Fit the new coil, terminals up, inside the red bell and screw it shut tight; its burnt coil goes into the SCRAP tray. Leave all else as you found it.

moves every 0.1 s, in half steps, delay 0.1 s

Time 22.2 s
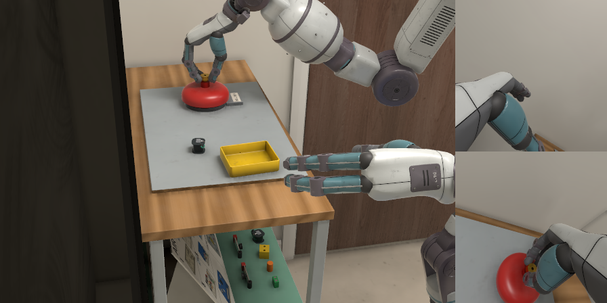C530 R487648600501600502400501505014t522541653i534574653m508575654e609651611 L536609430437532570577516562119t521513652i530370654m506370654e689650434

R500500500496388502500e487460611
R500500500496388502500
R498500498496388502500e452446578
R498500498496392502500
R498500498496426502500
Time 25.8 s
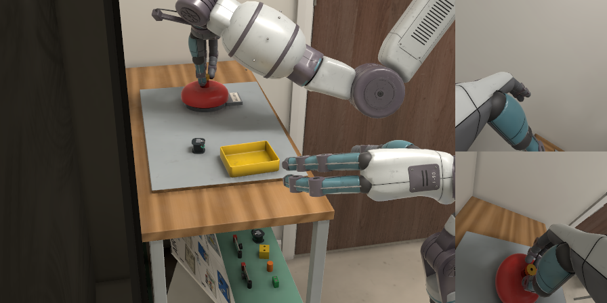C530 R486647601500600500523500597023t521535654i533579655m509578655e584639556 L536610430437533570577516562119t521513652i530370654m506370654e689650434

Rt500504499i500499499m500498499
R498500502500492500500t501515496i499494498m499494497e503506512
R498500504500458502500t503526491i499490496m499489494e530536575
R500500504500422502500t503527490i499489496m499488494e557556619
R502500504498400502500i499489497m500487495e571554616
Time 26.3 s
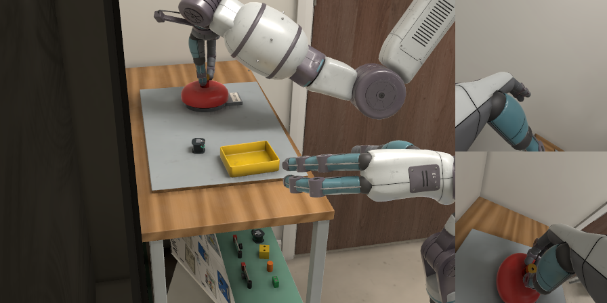C530 R485647600500600501502499600014t522540653i533574653m508575654e590645569 L535610429437533570577516562119t521513652i530370654m506370654e689650434

R502498504498390502500t502526491i498489497
R500498504500388502500
R500500502498388504500t500525491i498490496m499490495e559522611
R500500502498388504500t500522493i498492497m499491496
R502500502498388504500t500519494i499493498m499492497
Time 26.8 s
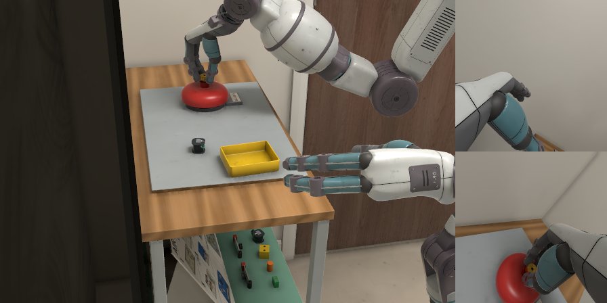C530 R486647600501600501416500554014t523540653i534574654m509574654e606653598 L536610429437532570577516562119t521513652i530370654m506370654e689650434

R502500502496390504500t499518494m500493497
R500500502496388502500t499517495i499493498
R500500500496388502500t499516495
R502500500496388502500e470452596
R502500498496388502500t499515495i498494498m500493497
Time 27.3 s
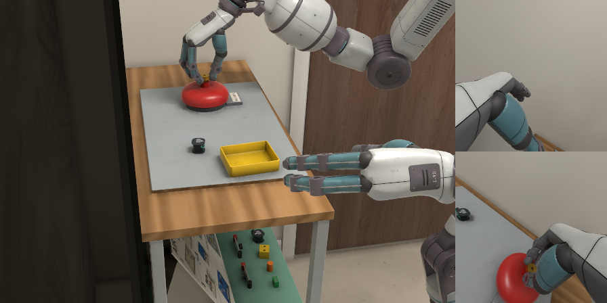C530 R486648600500600502407501464014t522540653i534574654m509575654e607646624 L536609430437533570577516562119t521513652i530370654m506370654e689650434

R500500496496392500500m500492497e439444559
R500500498496426500500t501516495
R500500498496470500500t501518495i499493498m500491497
Rt502519494m500491496
hold
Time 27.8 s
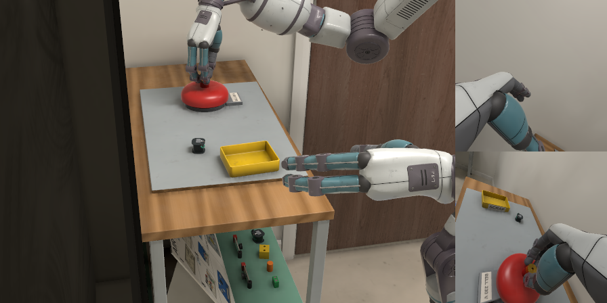C530 R486648600500600500457500410015t521539653i533574654m509575654e596635637 L535610430437533570577516562119t521513652i530370654m506370654e689650434

Rt501517495i499495498m499493497
Rt500507498i500498499m500497499
Rt500499500i500501500m500501500
R502500496500502500500
R502500496500506500500i500501500m500501500
R500500500500540498500t501500500i500502500m500501500
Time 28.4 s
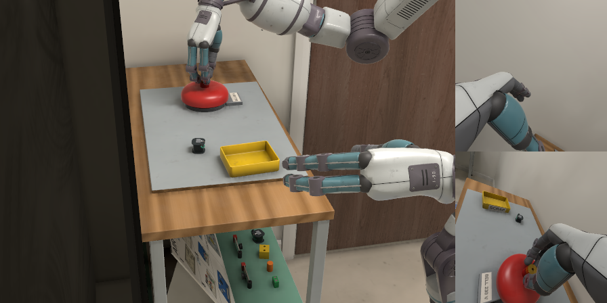C530 R487648600500600500456500410019t520536653i533574654m509576655e597636637 L536609430437533570577516562119t521513652i530370654m506370654e689650434

R498500502500582498500t501499500i500503500m500502500e551544462
R500500502500606498500t501496499i500504500m500505499
R500498502502612500500e551556420
R498498502502614500500t500498500i500503500m500503500
R498498502502614500500t500500501i500503501m500502501
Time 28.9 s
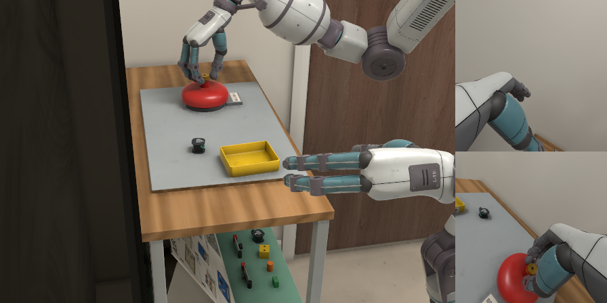C530 R486648600501600499408501460026t521533652i533579654m509581654e607646625 L536609430437533570577516562119t521513652i530370654m506370654e689650434

R498498502502614500500t500501501
R498498502504614498500
R498498500504612498500i500501500
R498496500504612498500
R500498498504612498500
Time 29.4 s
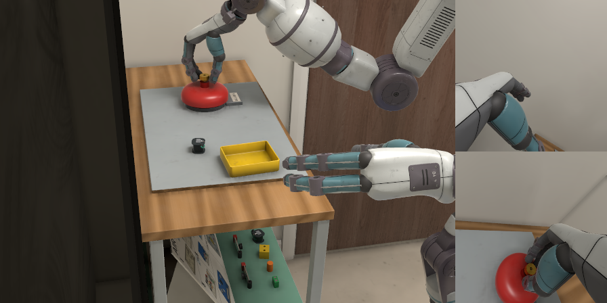C530 R486647601500600498419502559028t521534653i533582655m509582655e604652595 L536609430437533570577516562119t521513652i530370654m506370654e689650434

R498498498504612498500
R498498500504608496500
R498496502504600496500e427442384
R498496500504578496500e442442379
R500498496504540498500
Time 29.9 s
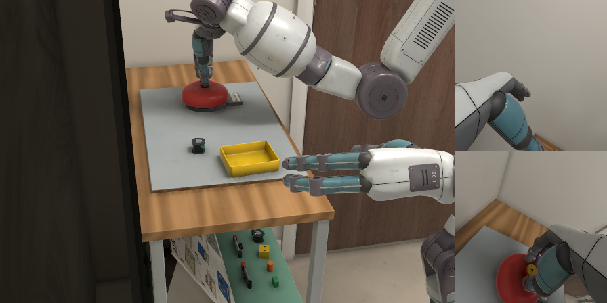C530 R485647601499600498506502600028t521533653i533582655m509583655e587643565 L536609430437533570577516562119t521513652i530370654m506370654e689650434

hold
hold
hold
R500500500
Rt500502500i500499500m500498500
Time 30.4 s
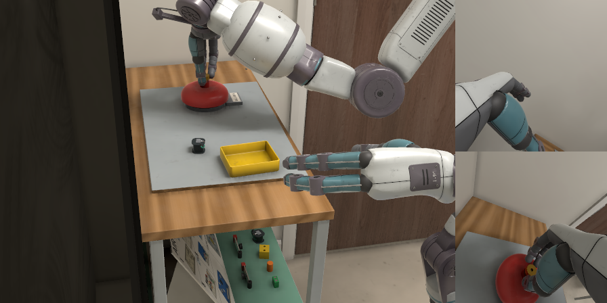C530 R486647601499600500523501597028t521533653i533582655m509583655e583639556 L536609430437533570577516562119t521513652i530370654m506370654e689650434

Rt500506500i500495500m500495500
R500500500m500494500
Rt500505500i500495500m500494500
Rt500503499i500499499m500499499
R500500500500498500500t501514496i499495498m500495497
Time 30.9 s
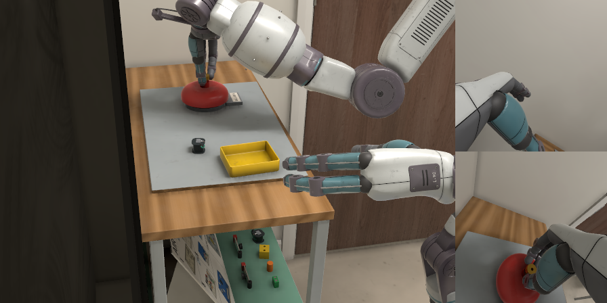C530 R485647601500600500523500597019t521537654i533577655m509577655e583639556 L536609430437533570577516562119t521513652i530370654m506370654e689650434

R500500502500494500500t503524492i499491497m499491495
R500500504500460500500t503529489i498488496m499488494e529534569
R500498504500420500500t503530488i498488496m499487494e558558623
R502500506500396502500t503528489e572556624
R504500506498390504500t502528489
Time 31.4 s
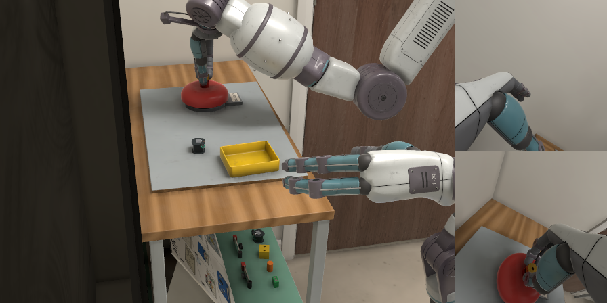C530 R485647600501600500493500600014t522541653i533574653m508576653e590645569 L535610429437533570577516562119t521513652i530370654m506370654e689650434

R502500504498390504500t502527489i499490496m500488495
R502500504500388502500t501526490m500489496e559522613
R502500504500388504500t501525491i498491497m500490496
R500500504498388504500
R500500504496388502500t500524492
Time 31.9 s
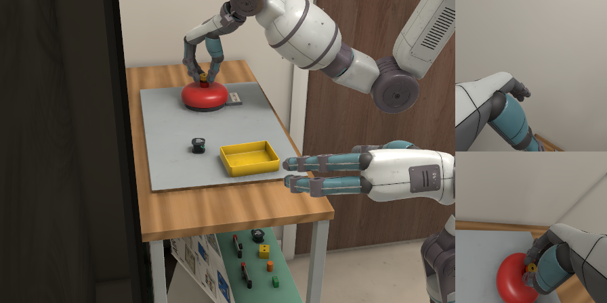C530 R486647600501600502411500545013t523541652i534574653m509576654e606653598 L536609429437532570577516562119t521513652i530370654m506370654e689650434

R500500502496388502500
R500500502496388502500t500522492
R500500500496388502500i499492497m499490496e470454598
R500500500496388502500
R500500498496392502500m500490496e441444559
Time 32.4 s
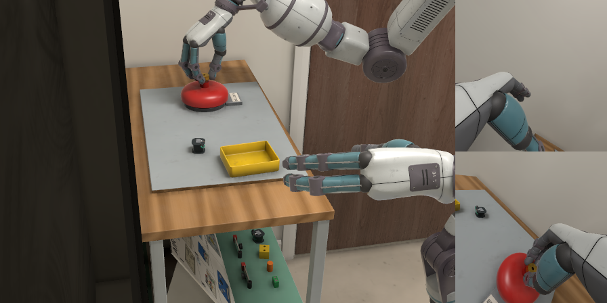C530 R486647600500600502416501446014t521541653i533574653m509576654e605644628 L536609430437533570577516562119t521513652i530370654m506370654e689650434

R500500498496426500500
R500500496496468500500
Rt502524492i498492498m500489496
hold
R500500496t502520493i499493498m499491496
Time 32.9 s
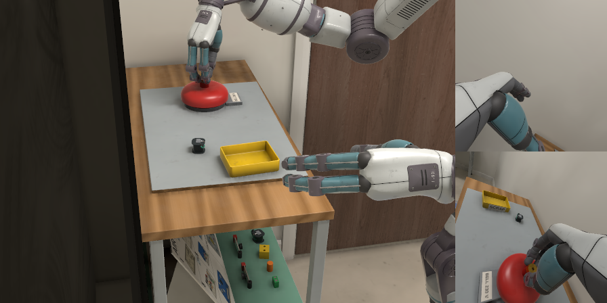C530 R487647600499600500456500410014t521541652i533573653m509576654e596636637 L536610430437533570577516562119t521513652i530370654m506370654e689650434

Rt501509498i500497499m500496499
R500500496500502498500t501500500i500500499m500500499
Ri500501500m500501500
R500500496500504500500t501500500i500501500
R500500498500538500500t500500499i500502500m500501500
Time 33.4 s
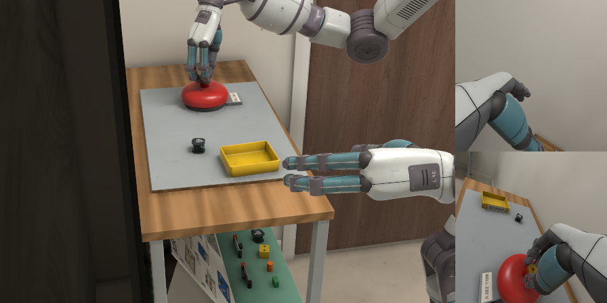C530 R487647600500600500455500411017t520538653i533574653m509577654e596636637 L536609430437533570577516562119t521513652i530370654m506370654e689650434

R500502500500582498500t500499499i500503500m500503500e553546462
R500500500500604498500t501498499i500504500m500504500
R500498502500610500500e549554420
R498496502502612502500i500501500m500501500
R498500500502612500500i500501500
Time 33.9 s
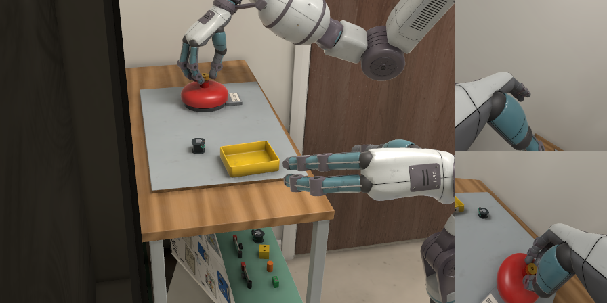C530 R486647600501600499408501460024t521536652i534578653m509581654e606646625 L536609430437533570577516562119t521513652i530370654m506370654e689650434

R498500500502612498500
R498498500502612498500t500499501
R498498498504612498500i500502501m500501500
R500498498504612498500i500502501
R500498496504612496500i500502501
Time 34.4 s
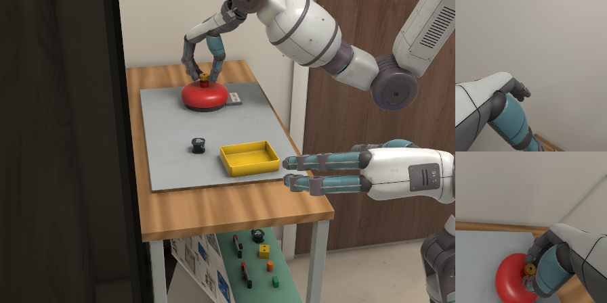C530 R486647601500600498420501559026t521534653i534580654m509581654e604652595 L536609430437533570577516562119t521513652i530370654m506370654e689650434

R498498498504612496500
R496498498504606496500i500501500
R496498500504598496500e427444382
R498498498504576496500e442442379
R500500494504538496500
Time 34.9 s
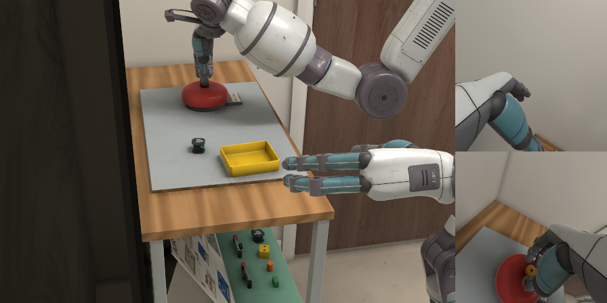C530 R485647602499600498506502600028t521533653i534582654m509582654e587643565 L536610430437533570577516562119t521513652i530370654m506370654e689650434

Rt501500500
R502500502502502498500
hold
hold
hold
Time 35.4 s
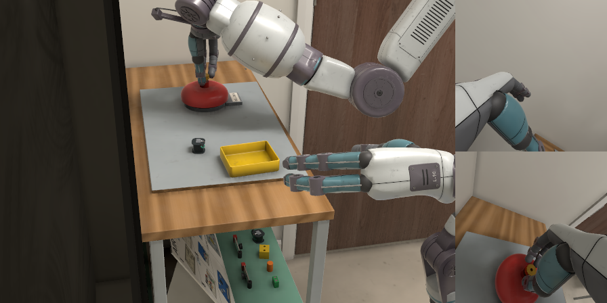C530 R486647601500600500523500597028t522534653i534582654m509582654e583638556 L536609430437533570577516562119t521513652i530370654m506370654e689650434

Rt500501500i500499500
Rt500505500i500496500m500496500
hold
R500502500500498500500t500504500i500496500m500496500
Rt500499500i500496500m500496500
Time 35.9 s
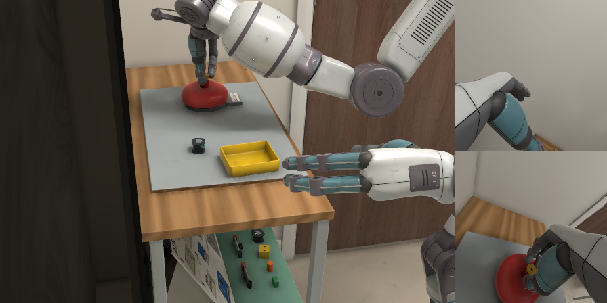C530 R485647601500600500523500597022t522536653i534579654m509579654e583638556 L536609430437533570577516562119t521513652i530370654m506370654e689650434

R500500502500492502500t500500499i500499500m500499500
R498498504500456502500t501510498i499497499m500498499e532538573
R500500502500418502500t502520494i499493497m500494497e560560625
R504502502500396500500t502525492i498490497m500490496
R504500504498390502500t501527490i499490496m500489495e574544602
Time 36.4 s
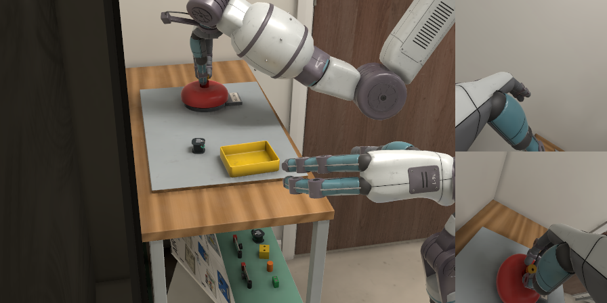C530 R485647600500600501491499600015t523539653i533574653m509576653e590645570 L535610429437533570577516562119t521513652i530370654m506370654e689650434

R502500504498388504500t501530489i498489496m499488495
R502500504498388504500t500532487i498488495m499487494
R502500504498388504500e547508618
R502500506498390504500t500530488i498489496
R500500504498390502500t499528489m500488495
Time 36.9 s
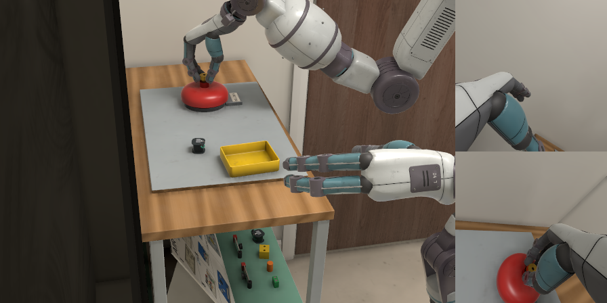C530 R486647600501600501410500543012t524542652i533573653m508576653e606653598 L536609429437532570577516562119t521513652i530370654m506370654e689650434

R500500504496388502500t499526490i498490497m500489495
R500500502496388502500t498525491i498491497e487460609
R500500502496388502500t498524491m500490496
R500500500496388502500t498523492i499492497e452444578
R498502500496394502500t499522492
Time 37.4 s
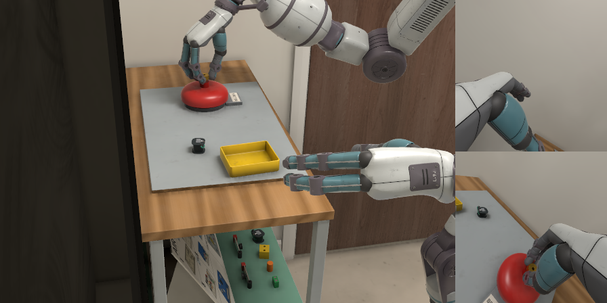C530 R487647600500600502417501444013t523542652i533574653m508576653e605644629 L536609430437533570577516562119t521513652i530370654m506370654e689650434

R498500498496430500500
Ri499494498m500490496
R498500496t499522492
hold
Rt499518494i499495498m500492497
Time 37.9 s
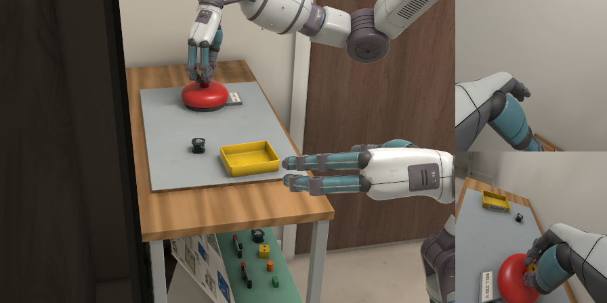C530 R487647600500600500456500410013t522541652i534573653m508577654e596635637 L536610430437533570577516562119t521513652i530370654m506370654e689650434

Rt500507498i500498499m500497499
Rt501500500i500501500m500501500
Rt500499500
R498502496500506500500i500501500m500501500
R498502498500542500500t500501499i500502500m500501500e528528478
R498502502500586498500t500500499i500503500m500503500
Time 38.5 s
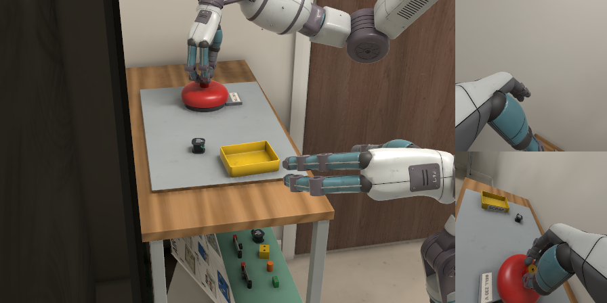C530 R487647600500600500454500411018t522537653i534574653m508578654e596635637 L536609430437533570577516562119t521513652i530370654m506370654e689650434

R500500502500608498500t500499499i500504500e559558437
R498494502500612500500
R498498500500612500500t500499500e532548400
R498500502502612500500t500498501i500501501m500501500
R498500500504612500500i500502501
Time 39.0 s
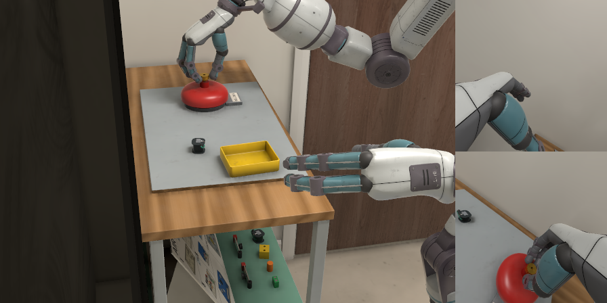C530 R486647600501600499402501483023t522536652i534578653m508581654e608649619 L536609430437533570577516562119t521513652i530370654m506370654e689650434

R500498500504612498500t499498501i500502501
R500498498502612498500i500502501m501501501
R498498498504612498500
R496500496504612496500i500501500
R496498498504612496500i500501500e428464402
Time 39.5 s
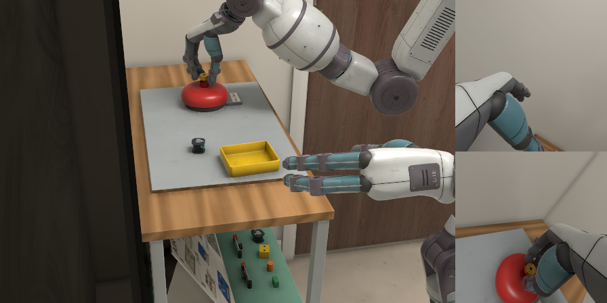C530 R486647601500600498435501576028t521534653i534581655m509582655e602652587 L536609430437533570577516562119t521513652i530370654m506370654e689650434

R498498498504606496500
R498496500504598496500e428442376
R498498498502572496500e444442373
R501498492502536498500
R502500498504510498500
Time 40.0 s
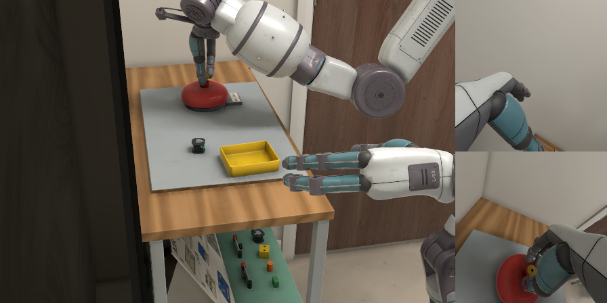C530 R485647601499600498519502598029t521533653i534582655m509582655e584639558 L535609430437533570577516562119t521513652i530370654m506370654e689650434

hold
R500500502
hold
Rt500502500i500498500m500498500
Rt500506500i500495500m500494500
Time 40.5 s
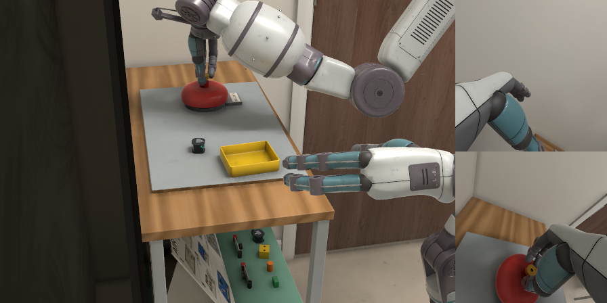C530 R485647601500600500523500597028t521533653i534582655m509582655e583638556 L536609430437533570577516562119t521513652i530370654m506370654e689650434

Ri500495500
Rt500505500i500495500m500494500
Rt500504499i500499499m500499499
R500500500500498500500t501514496i499495498m499494497
R500500502500492500500t503524492i498491497m499490495e505508512
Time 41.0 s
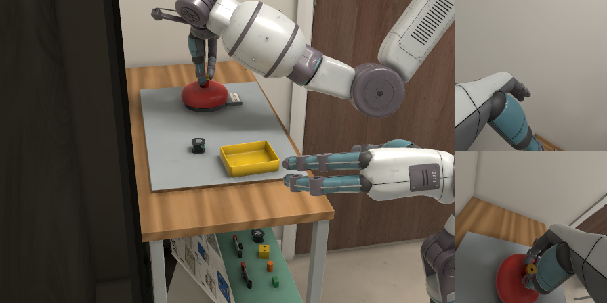C530 R485647601500600500523500597019t521537654i534576654m509576655e583638556 L536609430437533570577516562119t521513652i530370654m506370654e689650434

R500500504500458500500t503525491i498490497m499489495e531536569
R500498504500420502500t503526491i498490497m499488495e557556617
R502498506500398502500t502525491e571554620
R502500506498392502500t502524491m500490495
R500500504498390502500t501524491m500492496e568534604
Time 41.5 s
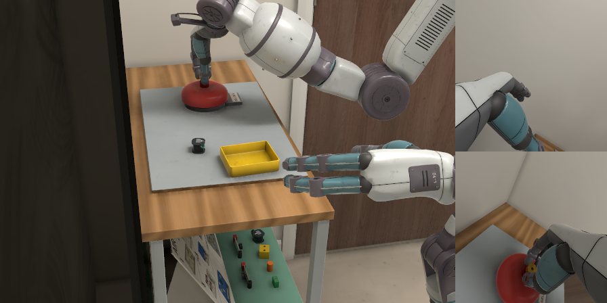C530 R485647600501600501463500593014t523540653i533575654m508574653e597650579 L536609430437533570577516562119t521513652i530370654m506370654e689650434

R500500502498388504500t500523492i499491497
R500498502498388504500
R500498504498388504500t499522493
R500498502496388504500
R500500502496388502500
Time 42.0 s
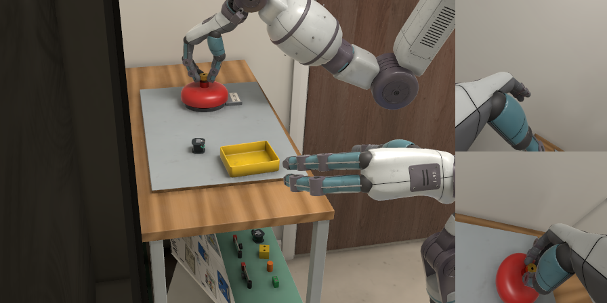C530 R486647600501600502403500526014t523540653i533575654m508574653e607652603 L536609430437532570577516562119t521513652i530370654m506370654e689650434

R500500500496388502500t499521493m500492497
R502500500496388502500e472452600
R502500498496388502500t499520493i499492497m500492497
R500500498496392502500t500519493e439444561
R500498498496426500500
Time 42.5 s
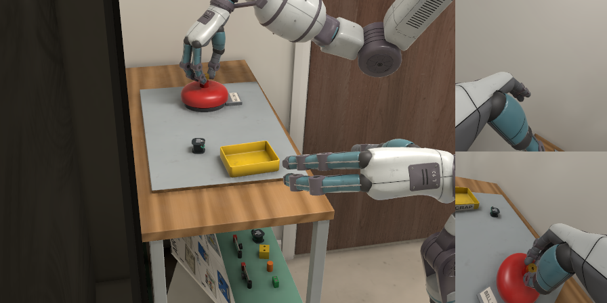C530 R486647600500600502429501430014t521540653i533574654m508576654e602641632 L536609430437533570577516562119t521513652i530370654m506370654e689650434

R500498496496470500500t501520493
R500498496498494500500t501523492i498492497m500490496
Rt501524492i498491497
Rt501521493i499492497m500491496
Rt500509498i500497499m500496499
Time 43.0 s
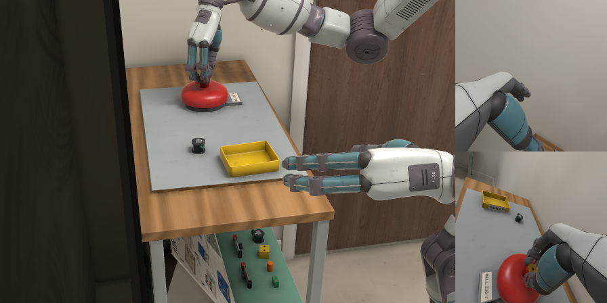C530 R486647600500600500456500410014t520540652i533574653m508576654e596636637 L536609430437533570577516562119t521513652i530370654m506370654e689650434

Rt501500500i501500500m499500500
Rt500499500i500501500m500501500
R500500496500504500500i500501500
R500500498500536498500t500500499i500502500m500501500
R500500502500576498500t501500499i500503500m500503500e549542464
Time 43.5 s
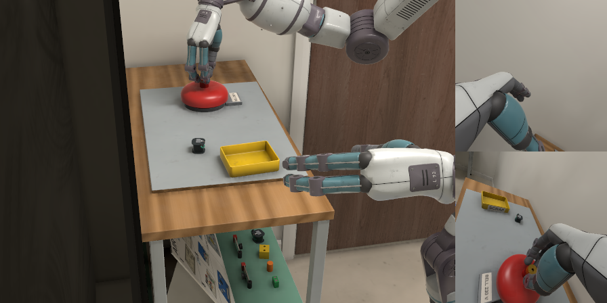C530 R486647600500600500455500411019t520537653i534575653m508577654e596636636 L536609430437533570577516562119t521513652i530370654m506370654e689650434

R500500502500598500500t501499499i500503500m500504500
R500498502500604500500t501498500e550552430
R498498502502606500500m500502500
R498500502502606500500t500499501i500503501
R498500500502604500500e505532392
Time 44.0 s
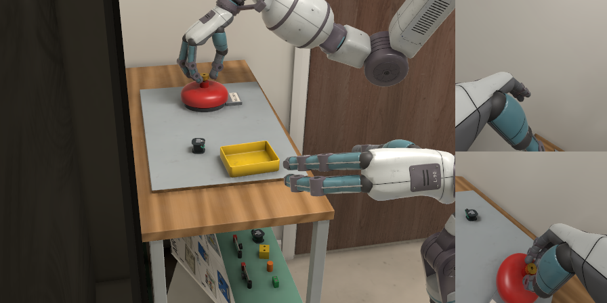C530 R486647600501600499403501474024t521535652i534578653m508581654e607648621 L536609430437533570577516562119t521513652i530370654m506370654e689650434

R500498500502604498500t500499501m501501500
R500498498504604498500i500502500
R498498498504604498500
R498498498504604498500
R498498500504604498500e442476403
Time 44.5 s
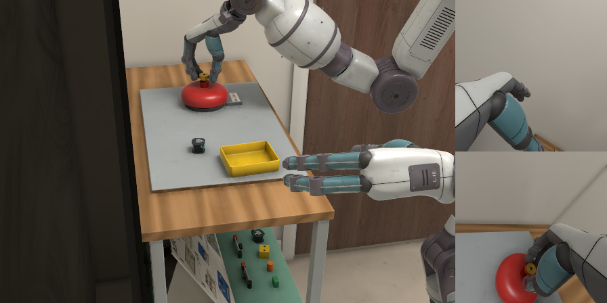C530 R486647601500600498430501572028t521534653i534582654m509582654e601652586 L536609430437533570577516562119t521513652i530370654m506370654e689650434

R498498500504604496500
R498498500504602496500
R498498498504570498500e449464434
R500498498504528498500
hold
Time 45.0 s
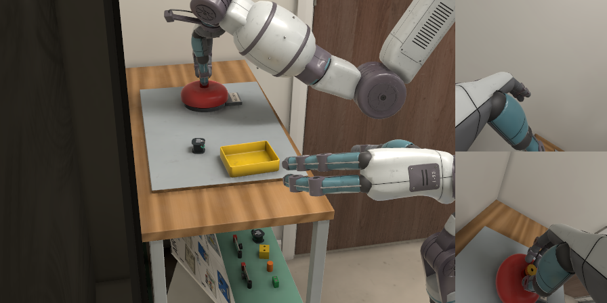C530 R485647601499600499502501600028t521534653i534582654m509582654e588644568 L535610429437533570577516562119t521513652i530370654m506370654e689650434

hold
hold
hold
hold
hold
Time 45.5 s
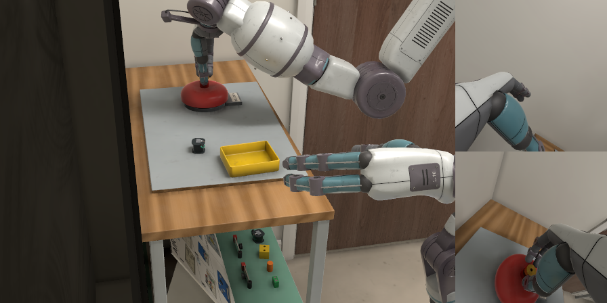C530 R485646601500600500502500600028t521534653i534582654m509582654e588644568 L536609430437533570577516562119t521513652i530370654m506370654e689650434

hold
Rt501504500i500499500m500497500
R498500500t501506500i500497500m500495500
hold
Rt500500499i500496500m500495500
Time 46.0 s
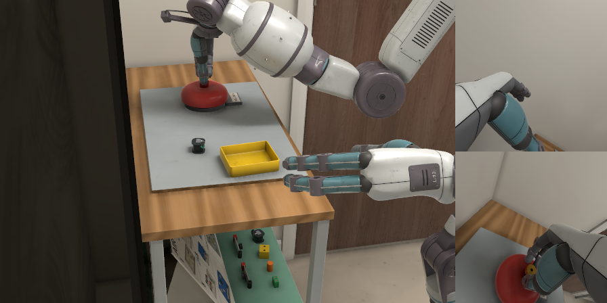C530 R485646601500600500502500600022t521536654i534580654m509578654e587644568 L536609430437533570577516562119t521513652i530370654m506370654e689650434

Ri500496500
R500500502500492500500
R500500502500452500500t501502500i500501500m500499500
R500500500500412502500t502513497i499497499m499495498
R502500500500394502500t502521495i499493498m499491496e571542590
